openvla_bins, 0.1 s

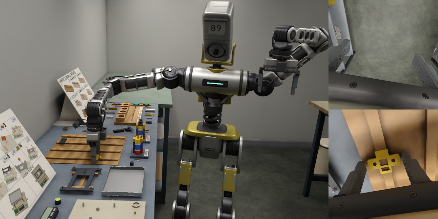R -296 199 1274, -4 96 29, -1 -29 96, 64. L 427 -73 1129, -4 96 29, 98 10 -19, 110. Base. Camera 595, 4 -96 -29

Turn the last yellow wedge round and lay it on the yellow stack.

128 128 128 128 128 128 55 128 128 128 128 128 128 255 128 128 128
